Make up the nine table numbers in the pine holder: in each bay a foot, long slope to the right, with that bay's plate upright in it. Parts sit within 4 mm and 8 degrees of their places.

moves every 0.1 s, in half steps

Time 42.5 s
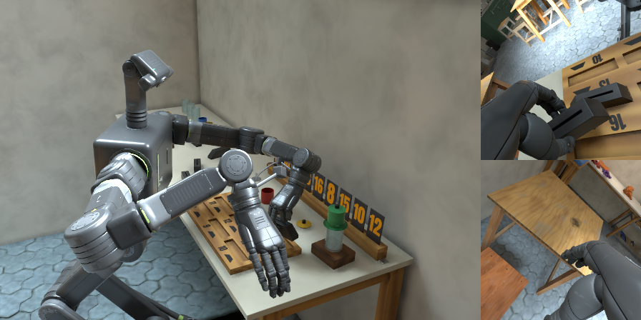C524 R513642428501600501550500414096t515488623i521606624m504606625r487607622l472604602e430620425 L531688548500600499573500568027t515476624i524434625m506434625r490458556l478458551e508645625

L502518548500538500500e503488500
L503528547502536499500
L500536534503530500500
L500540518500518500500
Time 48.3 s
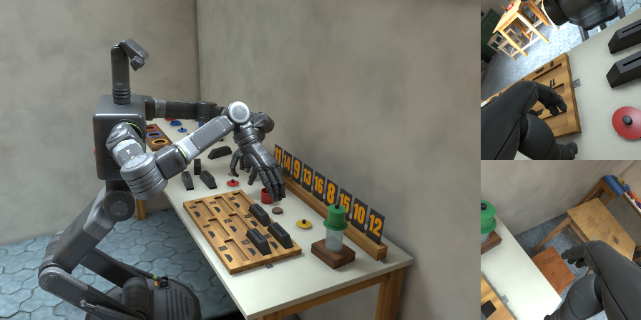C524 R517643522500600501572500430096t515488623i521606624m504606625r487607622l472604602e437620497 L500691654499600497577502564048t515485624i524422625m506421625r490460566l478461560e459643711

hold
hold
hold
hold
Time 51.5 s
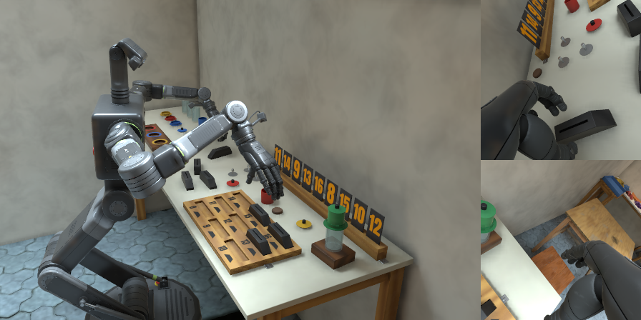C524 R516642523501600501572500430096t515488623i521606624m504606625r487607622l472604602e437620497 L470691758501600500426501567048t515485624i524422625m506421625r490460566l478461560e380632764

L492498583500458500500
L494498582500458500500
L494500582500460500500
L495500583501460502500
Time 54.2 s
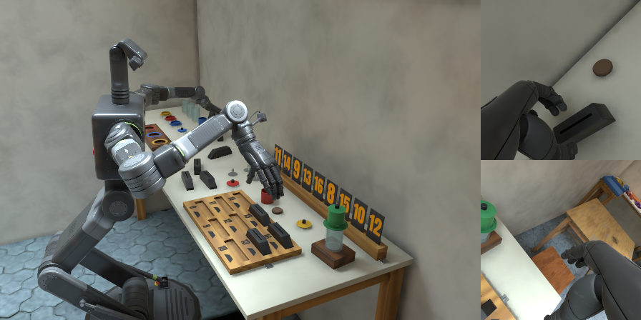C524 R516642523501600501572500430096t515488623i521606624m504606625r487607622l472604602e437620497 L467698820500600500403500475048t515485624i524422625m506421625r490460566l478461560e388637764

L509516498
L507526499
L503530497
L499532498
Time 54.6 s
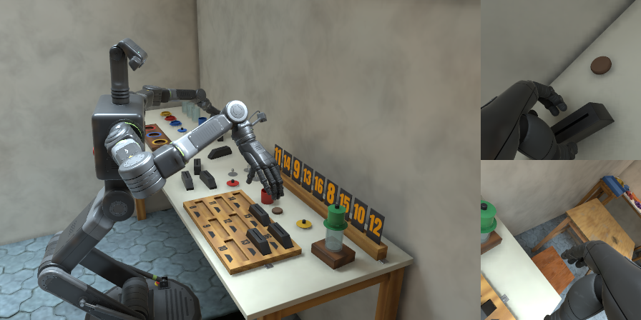C524 R516642523501600501572500430096t515488623i521606624m504606625r487607622l472604602e437620497 L468703820500600500403500475048t515485624i524422625m506421625r490460566l478461560e391639763

L499530498
L502518499
L502506499
hold
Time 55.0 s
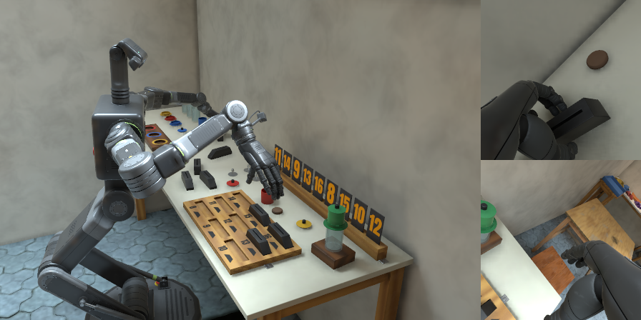C524 R516642523501600501572500430096t515488623i521606624m504606625r487607622l472604602e437620497 L468707820500600500403500475048t515485624i524422625m506421625r490460566l478461560e392640763

hold
Lt500495500i500505500m500504500
hold
Lt500495500i500505500m500504500
Lt500496500i500505500m500504500
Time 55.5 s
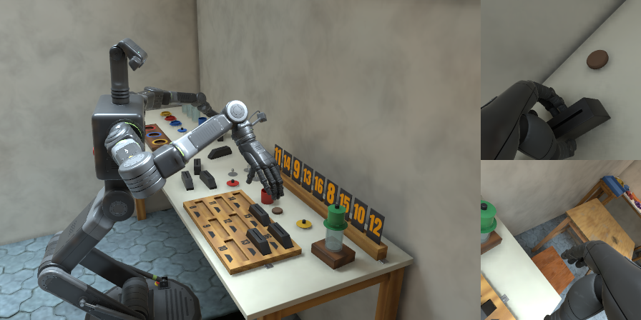C524 R516642523501600501572500430096t515488623i521606624m504606625r487607622l472604602e437620497 L468707820500600500403500475039t515480624i524427625m506426625r490460566l478461560e392640763

Lt500496500i500505500m500504500
Lt500496500i500505500m500504500
Lt500496500i500505500m500504500
Lt500496500i500505500m500504500
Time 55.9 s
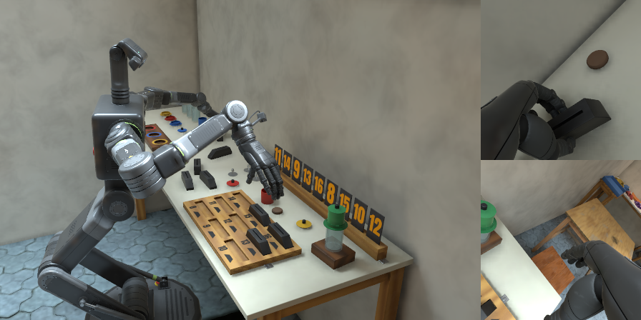C524 R516642523501600501572500430096t515488623i521606624m504606625r487607622l472604602e437620497 L468707820500600500403500475030t515477625i524432626m506431625r490460566l478461560e392640763

Lt500501500i499500500m500504500
Lm500504501
Lt500494499i499503499m500501500
Lt501486497i500507498m500503498r500499498l501499498
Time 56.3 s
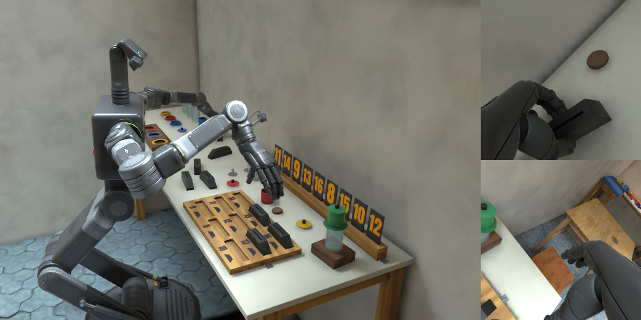C524 R516642523501600501572500430096t515488623i521606624m504606625r487607622l472604602e437620497 L468707820500600500403500475029t515477625i523433625m506433626r490460566l478461559e392640763

Lt502480495i499510498m500505497r500500497
Lt502481495m499507497l501500497
L500488500i499510498r500500497l501500497
L500470500r500500497
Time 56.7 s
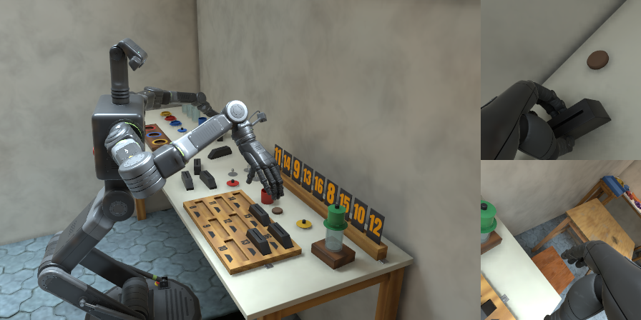C524 R516642523501600501572500430096t515488623i521606624m504606625r487607622l472604602e437620497 L468706820500600500403500475027t515475624i524433626m506432625r490460562l479461556e392640763

L501444492500502500500t502483496r500500497l500500498
L503416479500506500500r500500497l500500498
L505412456500514500500
L506430427500524500500r500499497l500499498
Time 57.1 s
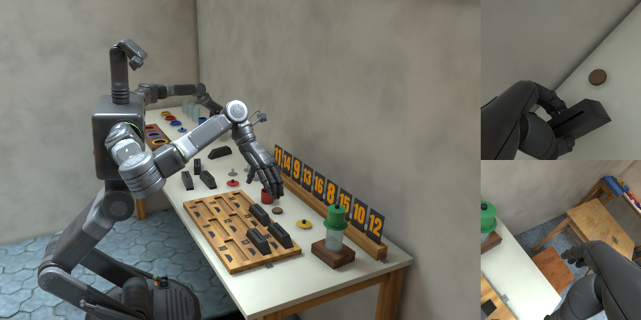C524 R516642523501600501572500430096t515488623i521606624m504606625r487607622l472604602e437620497 L469691815500600500402500482027t515475624i524433626m506432625r491460559l479460554e386635764

L509460406500534500500
L511480399500538500500
L512492400499540498500r499499499l500499499
L511496402497542500500
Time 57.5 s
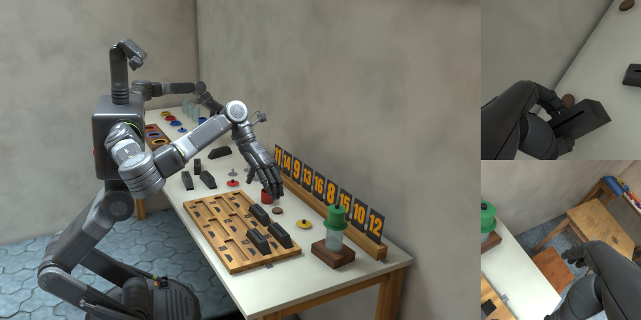C524 R516642523501600501572500430096t515488623i521606624m504606625r487607622l472604602e437620497 L471688795501600501400501508027t515475624i524433626m506432625r490459557l479459552e379632764

L511498402498542501500
L509500400498542501500r500499499l500499499
L511500402500540500500
L511498402499540498500
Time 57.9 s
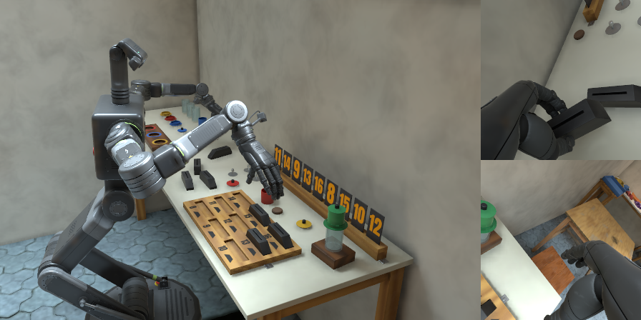C524 R516642523501600501572500430096t515488623i521606624m504606625r487607622l472604602e437620497 L473688775500600501407500536027t515475624i524433626m506432625r490458556l478458551e378632764

L511498402499540498500
L509498400498542501500
L509498403498540501500e523504502
L509498403500540500500i498511497r500499500e524502500
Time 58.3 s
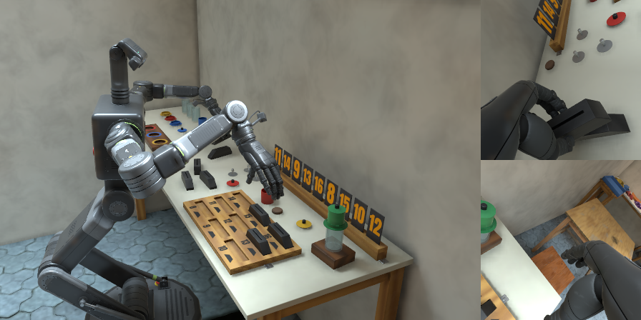C524 R516642523501600501572500430096t515488623i521606624m504606625r487607622l472604602e437620497 L475688755500600500421500561027t515475624i524433626m506432625r490458556l478458551e381633764

L506498403500540500500
L505500401500542500500
L503500402498540501500
L502498401498540501500
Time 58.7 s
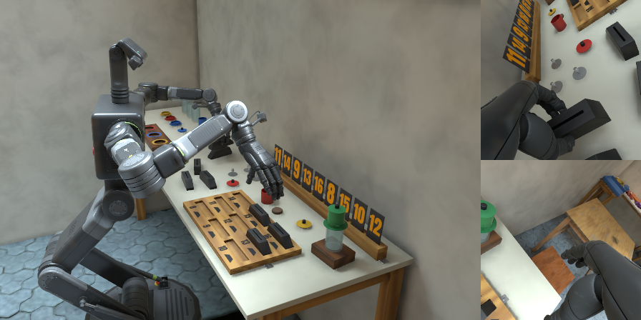C524 R516642523501600501572500430096t515488623i521606624m504606625r487607622l472604602e437620497 L476688735500600500441500581027t515475624i523433626m506433625r490457556l478458551e387634764

L501498402500540500500
L502498404500540500500
L501498402500542500500e552512493
L499498403500542500500e559512489
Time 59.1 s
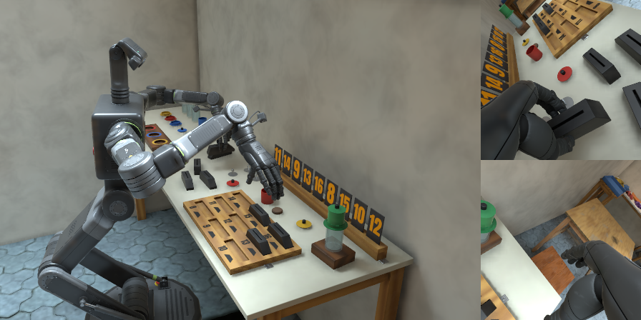C524 R516642523501600501572500430096t515488623i521606624m504606625r487607622l472604602e437620497 L476688715500600501467499594027t515475624i523433626m506433625r490457556l478458551e396638763

L498498402497540500500e558512488
L496498403498540501500e562514484
L493498403500540500500
L492498401500540500500
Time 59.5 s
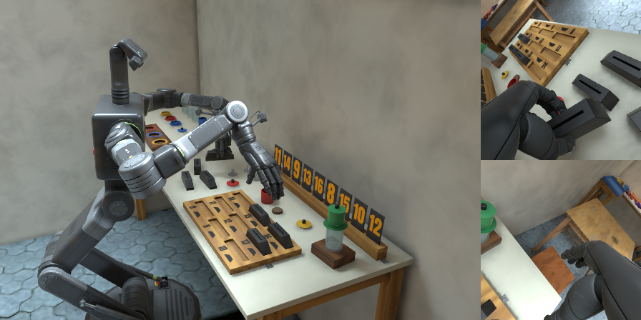C524 R517642523501600501572500430096t515488623i521606624m504606625r487607622l472604602e437620497 L475688696500600501494499600027t515475624i523433626m506433625r490457556l478458551e409640759

L491498403499540498500
L491498403498542501500
L489498404498540501500e579510457
L489498404500540500500
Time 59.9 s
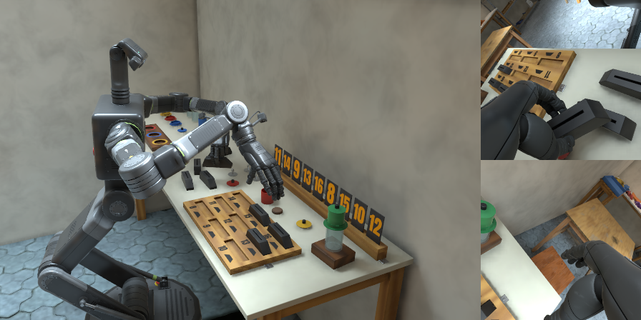C524 R517642523501600501572500430096t515488623i521606624m504606625r487607622l472604602e437620497 L474688678500600500519500598027t515475624i523433626m506433625r490457556l478458551e425644752

L486498404499540498500
L485498405499540498500
L485498405500540500500
L485498405500540500500e574502424
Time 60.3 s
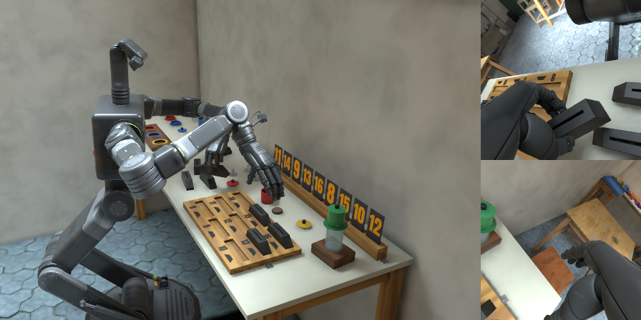C524 R517642523501600501572500430096t515488623i521606624m504606625r487607622l472604602e437620497 L471688656500600500550499587027t515475624i523433626m506433625r490457556l478458551e440646739

L485498405500540500500
L485498405499540498500
L483498406500540500500
L483498406498540501500
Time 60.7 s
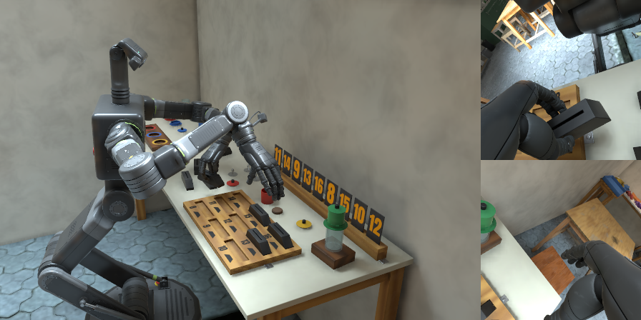C524 R517642523501600501572500430096t515488623i521606624m504606625r487607622l472604602e437620497 L468688636500600501572499569027t515475624i523433626m506433625r490457556l478458551e454647722

L483500404498542501500
L482504402499540498500e542496386
L482516402499536498500e533498385
L485532408499528498500
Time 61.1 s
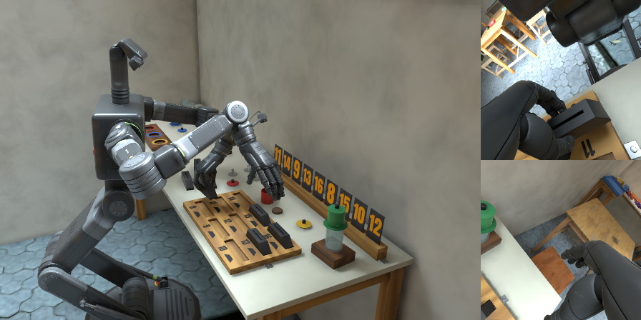C524 R517642523501600501572500430096t515488623i521606624m504606625r487607622l472604602e437620497 L465690616500600500588500548027t515475624i523433626m506433625r490457556l478458551e462647699

L487546429500520500500
L493548464
L496536493499502498500
L497518503
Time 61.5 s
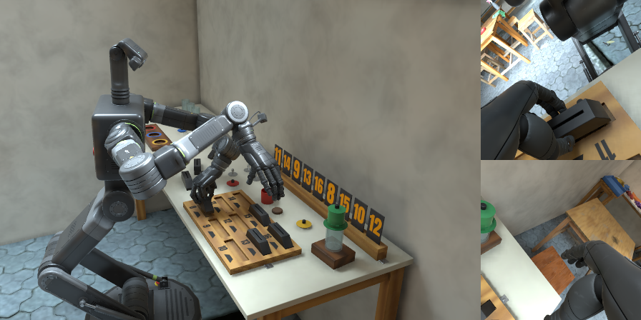C524 R517642523501600501572500430096t515488623i521606624m504606625r487607622l472604602e437620497 L464699609500600500591500542027t515475624i523433626m506433625r490457556l478458551e463652688

hold
hold
hold
hold
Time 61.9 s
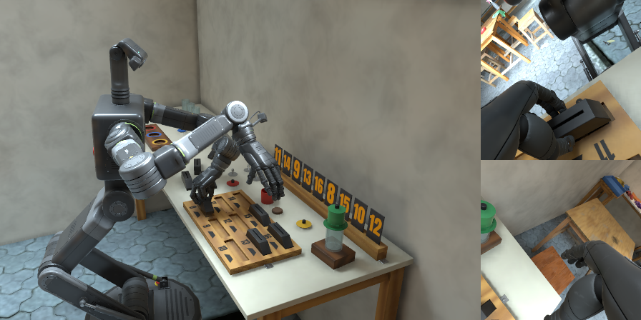C524 R517642523501600501572500430096t515488623i521606624m504606625r487607622l472604602e437620497 L464699609500600500591500542027t515475624i523433626m506433625r490457556l478458551e463652688

hold
L498496504
hold
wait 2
L497502503504498505500
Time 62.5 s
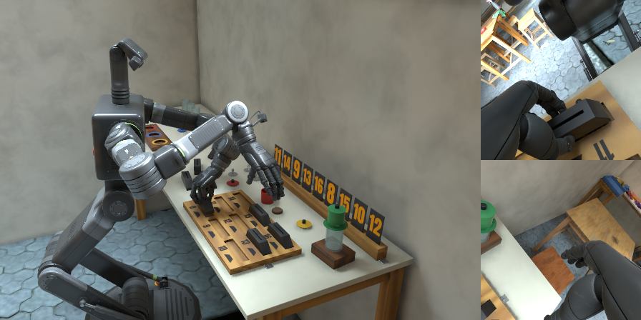C524 R517642523501600501572500430096t515488623i521606624m504606625r487607622l472604602e437620497 L464699609500600500591500542027t515475624i523433626m506433625r490457556l478458551e463652689

L497506503506498508500i498512496m501507498
L497506503505498506500
L497506503
L497508503
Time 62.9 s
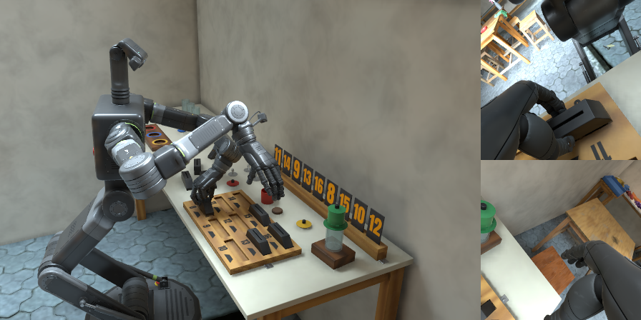C524 R517642523501600501572500430096t515488623i521606624m504606625r487607622l472604602e437620497 L464700610497600503590502544027t515475624i523434625m507433625r490457556l478458551e462653687

L497512503
L498512501
L498512501
L498508501
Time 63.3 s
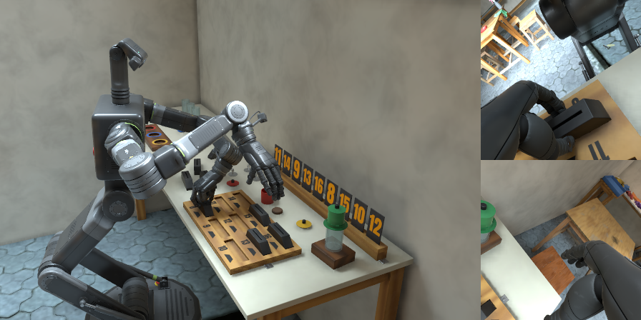C524 R517642523501600501572500430096t515488623i521606624m504606625r487607622l472604602e437620497 L464703610496600503590502544027t515475624i523434625m507433625r490457556l478458551e462654687

hold
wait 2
L498498501
L497484503
L497468503
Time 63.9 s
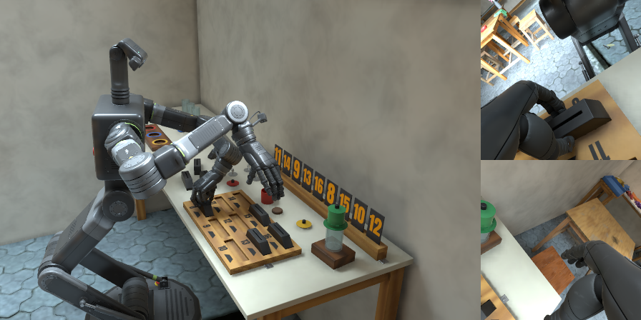C524 R517642523501600501572500430096t515488623i521606624m504606625r487607622l472604602e437620497 L464702609497600503590502544027t515476624i523434625m507433625r490457556l478458551e462654687

L498470501
L498484501e503486497
hold
hold
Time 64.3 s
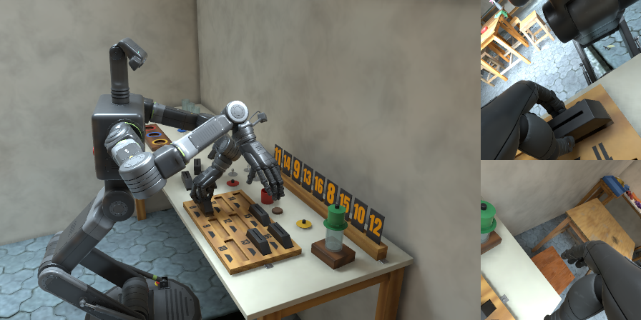C524 R517642523501600501572500430096t515488623i521606624m504606625r487607622l472604602e437620497 L464699610497600503590502544027t515476624i523434625m507433625r490457556l478458551e463651687

hold
hold
L497504503497500497500
L496510501496500495500
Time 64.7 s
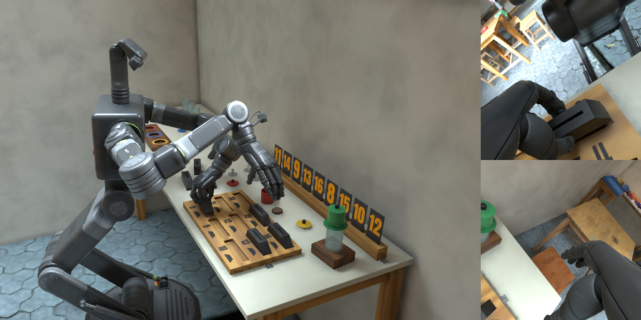C524 R517642523501600501572500430096t515488623i521606624m504606625r487607622l472604602e437620497 L464700610498600502590501544027t515476624i523434625m507433625r490457556l478458551e463652688

L496514501496500495500
L497514503
L498516501
L498516501
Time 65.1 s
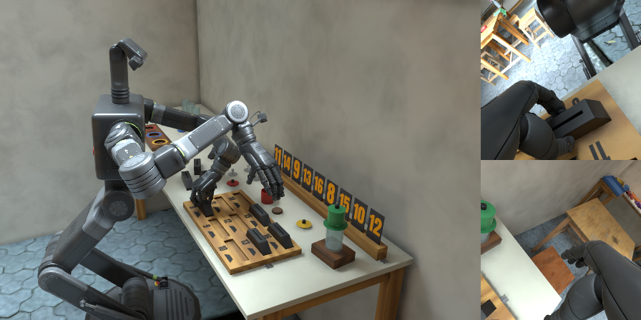C524 R517642523501600501572500430096t515488623i521606624m504606625r487607622l472604602e437620497 L464703609499600501590501544027t515476624i523434625m507433625r490457556l478458551e462654689

L498510501
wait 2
Lt502487497i500508498m499505498
Lt501496499i500503499m500502499
Lt500501500i500499500m500499500
Lt500501500i499499500
Lt500501500i499498500m500498500
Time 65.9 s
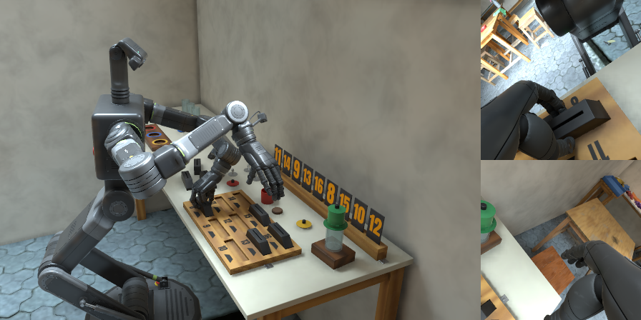C524 R517642523501600501572500430096t515488623i521606624m504606625r487607622l472604602e437620497 L464704609499600501590500544031t514478625i523432625m507432625r490457556l478458551e462654688

L498494501t500502500i500498500m500497500
L498478501t500505500i500494500m500494500r500501501l500501501
L497460505t500508500i501491500m500491500r500500503l500500503
L488442526500502500500t500506500i501492500r500501504l500501504
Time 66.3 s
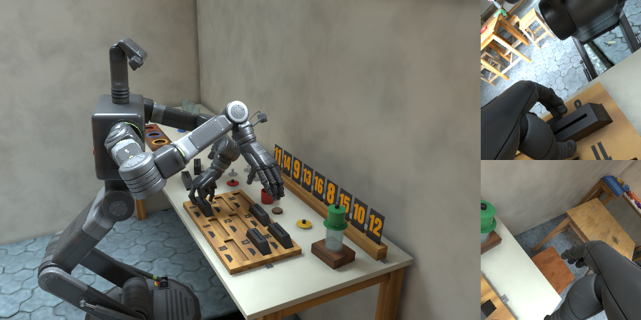C524 R517642523501600501572500430096t515488623i521606624m504606625r487607622l472604602e437620497 L464700610499600501590501544041t514482625i523427625m507426625r490458557l478459552e462653689

L480436554500504500500m499496500r500501503l501503504e504468551
L469450584500506500500r500503504l501502505e494474579
L462472603500506500500t501500500i500499500r500502504e481488595
L457488613500508500500r500502503l500500503e469500603
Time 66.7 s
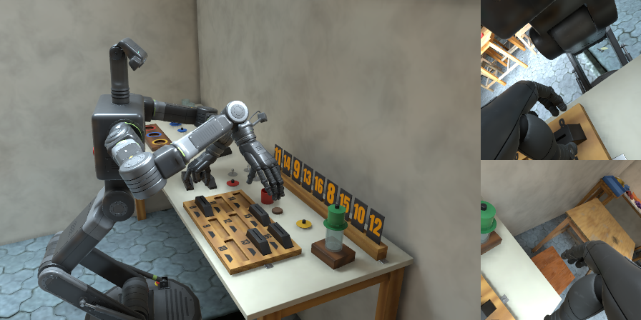C524 R517642523501600501572500430096t515488623i521606624m504606625r487607622l472604602e437620497 L457690627500600501592500540048t515485624i524422625m506422625r490460563l479461558e461648704

L457498616500508500500r500500502e461502602
L457500616500508500500r500500502e452500601
L458498614500508500500e445498599
L457500616500508500500e438496597
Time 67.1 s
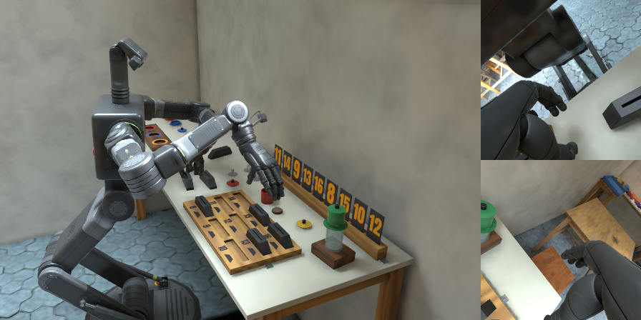C524 R517642523500600501572500430096t515488623i521606624m504606625r487607622l472604602e437620497 L449690650501600500594499535048t515485624i524422625m506422625r490460565l478461559e451648725

L457502616501508502500r500499501e430494594
L460510610501508502500e427496581
L464520599501506502500e425498572
L475534569500504500500
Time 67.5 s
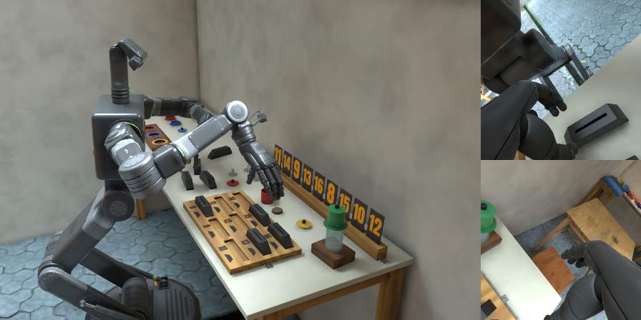C524 R516642523501600501572500430096t515488623i521606624m504606625r487607622l472604602e437620497 L441693671500600500595500531048t515485624i524422625m506422625r490460566l478461559e436647743

L487536537
L496526514
hold
hold
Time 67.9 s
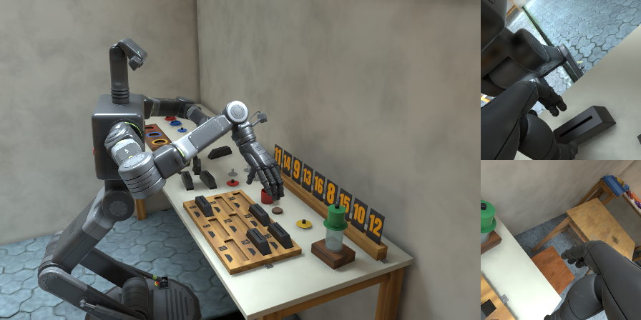C524 R517642523501600501572500430096t515488623i521606624m504606625r487607622l472604602e437620497 L440698674500600500595500530048t515485624i524422625m506422625r490460566l478461559e431649746

L498498501
hold
L498506501
L500518500
L500534500
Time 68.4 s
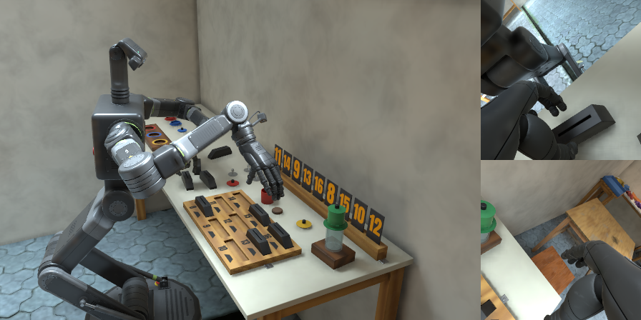C524 R516642523501600501572500430096t515488623i521606624m504606625r487607622l472604602e437620497 L440699674500600500595500530048t515485624i524422625m506422625r490460566l478461559e431650746

L498546501
L498542501
L498524501
hold
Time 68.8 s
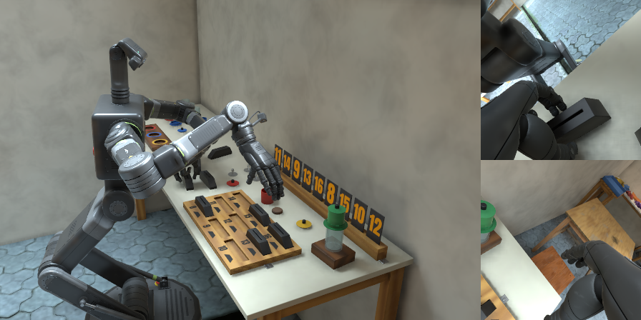C524 R517642523501600501572500430096t515488623i521606624m504606625r487607622l472604602e437620497 L440707674500600500595500530048t515485624i524422625m506422625r490460566l478461559e431653745

hold
L500498503
Lt500497500i500503500m500502500
Lt500495500i500505500m500505500
Lt500495500
Lt500495500i500505500m500505500
